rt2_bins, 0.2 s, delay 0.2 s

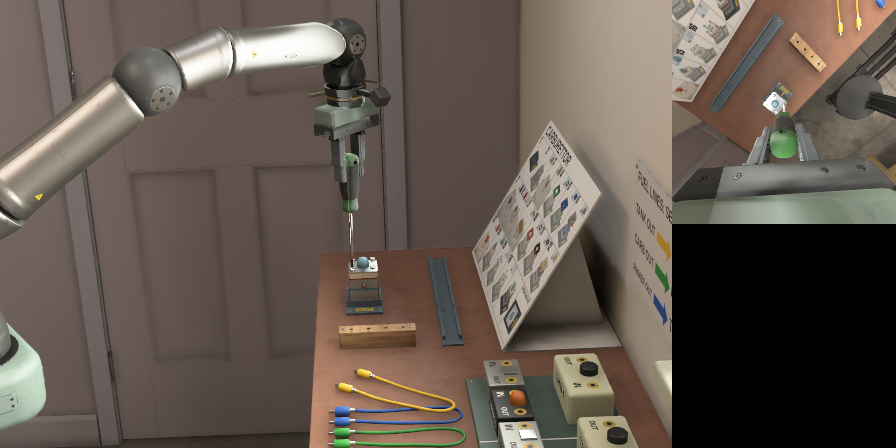R 711 -55 255, -1 0 -100, -98 -20 1, 32. Base. Camera -308 -1557 845, 51 78 -35, 82 -56 -5

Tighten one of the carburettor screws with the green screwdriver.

0 128 128 123 128 128 111 195 128 128 128
